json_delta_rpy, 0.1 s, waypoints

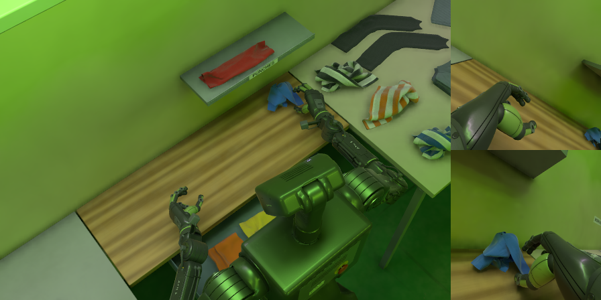R 562 -500 835, 76 4 -65, 57 -53 63, 50, tips 15 15 125, 23 79 126, 7 79 125, -10 40 66, -21 39 59. L 437 70 931, 44 -83 -34, -88 -47 0, 40, tips 15 -19 124, 24 -74 126, 6 -74 125, -10 -40 66, -21 -39 60. Base. Camera -325 439 2433, 46 -31 -83, -62 -79 -5

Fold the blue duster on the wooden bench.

{"right": {"position": {"x": 19.5, "y": -0.5, "z": -0.1}, "thumb": {"thumb_x": 0.1, "thumb_y": -0.2, "thumb_z": 0.0}, "index": {"index_x": 0.0, "index_y": 0.2, "index_z": 0.0}, "middle": {"middle_x": 0.0, "middle_y": 0.1, "middle_z": 0.0}, "ring": {"ring_x": 0.0, "ring_y": 0.0, "ring_z": 0.1}, "little": {"little_x": 0.6, "little_y": 0.1, "little_z": -0.2}}, "left": {"position": {"x": 0.0, "y": -0.1, "z": 0.0}, "rotation": {"roll": -0.1, "pitch": 0.0, "yaw": 0.0}, "thumb": {"thumb_x": 0.1, "thumb_y": 0.2, "thumb_z": 0.0}, "index": {"index_x": -0.1, "index_y": 0.4, "index_z": 0.0}, "ring": {"ring_x": 0.0, "ring_y": 0.0, "ring_z": 0.1}, "little": {"little_x": 0.5, "little_y": -0.1, "little_z": -0.8}}, "base": {"forward": 0.5, "left": 0.1, "turn_left": 0.0}}
